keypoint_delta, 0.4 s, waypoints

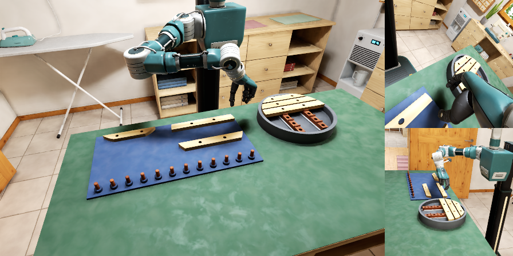R 173 474 788, -10 99 -6, 83 11 55, 57, tips 15 11 125, 23 83 126, 6 82 125, -10 40 66, -21 39 60. Base. Camera 586, -2 61 79, 100 4 0

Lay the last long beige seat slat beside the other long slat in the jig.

R430500495546505480485498523t500500500i500500500m500499500l500500500
